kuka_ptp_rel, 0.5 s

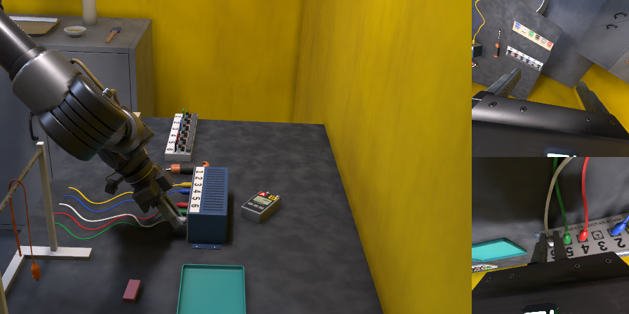R joints 49 39 -100 102 -29 -67 136, 473 -261 843, 53 -15 -83, 26 97 0, 12. L joints -32 134 40 115 -72 32 147, 441 391 1302, 0 0 -100, 0 100 0, 110. Torso joints 911. Camera 311 -1277 1533, 24 85 -46, 97 -25 4

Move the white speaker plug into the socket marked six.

R: PTP_REL {A1 -0.01, A2 0.02, A3 0.04, A4 0.08, A5 -0.05, A6 -0.08, A7 0.02}
R: GRIP(0.0)
L: PTP_REL {A1 0.12, A2 -0.10, A3 0.00, A4 0.15, A5 -0.04, A6 -0.02, A7 0.05}
